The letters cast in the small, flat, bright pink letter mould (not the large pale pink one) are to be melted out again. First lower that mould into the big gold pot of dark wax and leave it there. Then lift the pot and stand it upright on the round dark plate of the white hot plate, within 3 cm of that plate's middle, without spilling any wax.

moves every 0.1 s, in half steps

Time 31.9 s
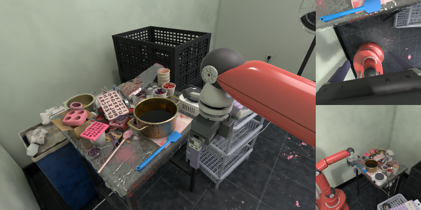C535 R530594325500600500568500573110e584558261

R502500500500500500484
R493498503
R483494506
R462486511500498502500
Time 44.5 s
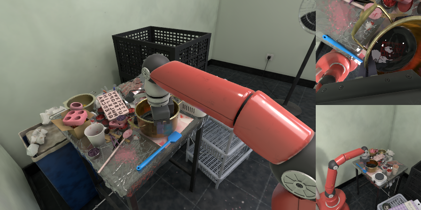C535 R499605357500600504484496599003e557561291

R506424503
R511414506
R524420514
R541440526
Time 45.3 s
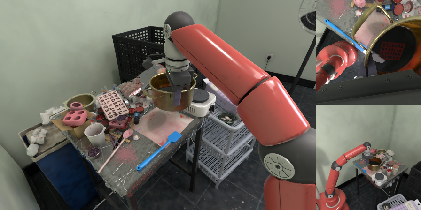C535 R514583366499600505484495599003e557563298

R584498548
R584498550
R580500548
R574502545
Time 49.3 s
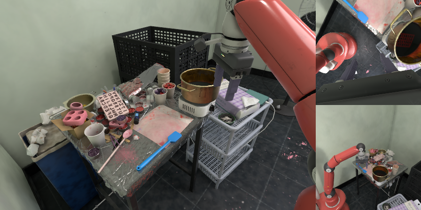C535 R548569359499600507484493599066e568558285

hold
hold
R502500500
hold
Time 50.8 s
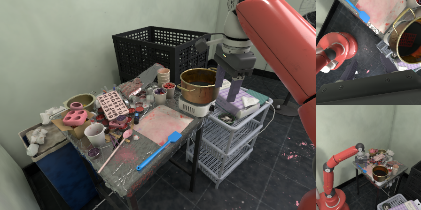C535 R548569357499600507484493599066e569558284

done
